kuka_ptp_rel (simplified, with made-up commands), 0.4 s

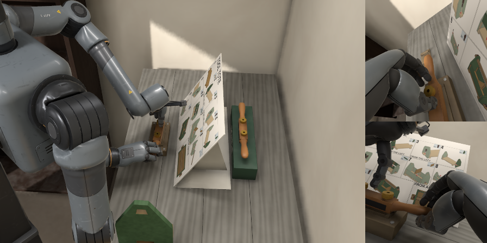R joints -11 12 -61 81 -82 -82 140, 388 -54 65, 69 -7 -72, 51 -66 55, 21, tips 17 28 124, 25 63 125, 6 66 125, -13 41 65. L joints 72 24 -108 93 49 -87 152, 510 34 85, 0 -1 -100, -61 -79 0, 31, tips 17 -23 123, 26 -70 124, 6 -70 125, -13 -40 67. Torso joints 802. Base. Camera -188 -747 1063, 53 50 -69, 69 -72 0

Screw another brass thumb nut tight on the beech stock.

R: PTP_REL {A1 0.05, A2 -0.10, A3 -0.03, A4 -0.26, A5 -0.04, A6 -0.03, A7 0.14}
R: GRIP(18.6)
L: PTP_REL {A1 -1.30, A2 -2.98, A3 3.17, A4 -5.11, A5 5.83, A6 -4.33, A7 6.22}
L: GRIP(31.1)
SET_torso({t1 0.9})
